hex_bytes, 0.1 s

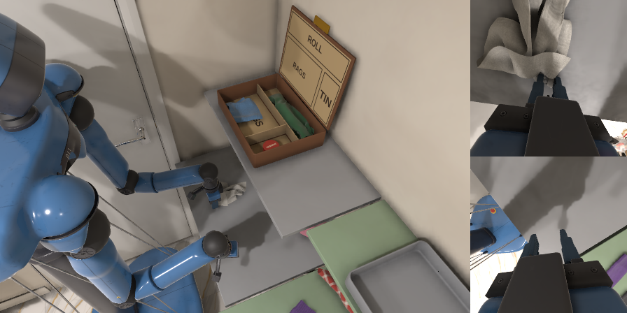R -81 1094 493, 11 95 30, 99 -11 -3, 45. L -156 1182 762, -1 100 2, 36 2 -93, 21. Base. Camera 1196, -4 75 65, 100 5 0

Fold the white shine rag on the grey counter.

80080080080080080085D8017E9807800800800CC9800800800
